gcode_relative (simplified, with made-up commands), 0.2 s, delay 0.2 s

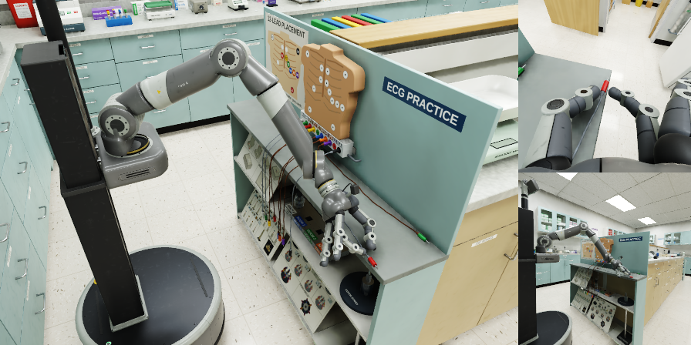R 577 -576 806, 10 -86 -50, -99 -15 6, 13, tips 0 -20 175, 30 121 161, 0 17 178, -30 125 157. Base. Camera 4 -1159 1580, 33 76 -56, 91 -42 -2

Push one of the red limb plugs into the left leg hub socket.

G91 G1 X1.0 Y-10.3 Z-6.3 A-0.1 B-0.6 C-0.2 S16.7
M100 (index) 0.0 1.0 -0.1
